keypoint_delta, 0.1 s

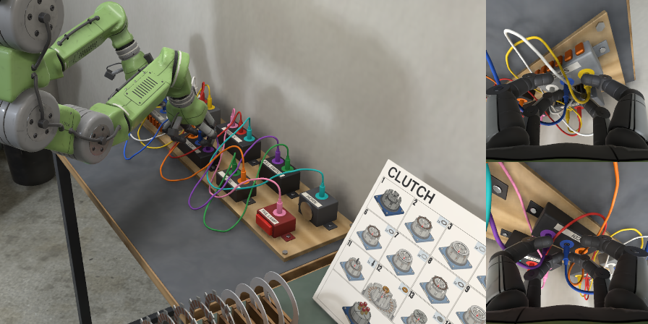R -109 835 1479, 17 91 38, -94 4 33, 36, tips 18 -26 131, 18 26 130, -18 8 143, -18 -13 145. L -226 835 1670, 42 91 -5, 9 1 100, 36, tips 18 26 131, 18 -26 130, -18 -12 145, -18 10 143. Base. Camera 904, 0 52 85, 100 -1 0

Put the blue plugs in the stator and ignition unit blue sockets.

R500506500494501499503500496t500501499i500500501m500484492r500518492 L501505500499502503498501494i500500500m500513495r500489495 B500500500
